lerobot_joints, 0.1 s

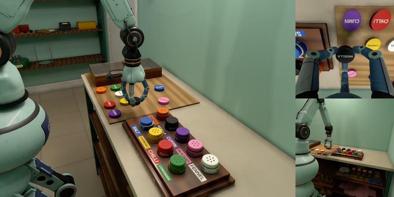R joints 5 26 121 2 25 -67, 399 -39 71, 1 0 -100, 50 87 0, 42, tips 0 -28 145, 26 15 146, -26 15 146. Torso joints 281. Base. Camera 136 -768 494, 36 81 -47, 91 -40 0
{"j1.pos": 5.5, "j2.pos": 26.2, "j3.pos": 120.5, "j4.pos": 2.0, "j5.pos": 25.5, "j6.pos": -67.5, "grip.pos": 30, "thumb_x.pos": 0.0, "thumb_y.pos": -28.1, "thumb_z.pos": 145.4, "index_x.pos": 25.9, "index_y.pos": 14.6, "index_z.pos": 145.7, "middle_x.pos": -25.8, "middle_y.pos": 15.1, "middle_z.pos": 145.9, "t1.pos": 280.8, "forward.pos": 0.0, "left.pos": 0.0, "turn_left.pos": 0.0}

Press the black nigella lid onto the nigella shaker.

{"j1.pos": 10.2, "j2.pos": 25.2, "j3.pos": 116.1, "j4.pos": 2.8, "j5.pos": 31.1, "j6.pos": -72.7, "grip.pos": 20, "thumb_x.pos": 0.0, "thumb_y.pos": -5.8, "thumb_z.pos": 135.5, "index_x.pos": -3.4, "index_y.pos": -1.8, "index_z.pos": 130.0, "middle_x.pos": 3.6, "middle_y.pos": -1.9, "middle_z.pos": 130.1, "t1.pos": 280.8, "forward.pos": 0.0, "left.pos": 0.0, "turn_left.pos": 0.0}
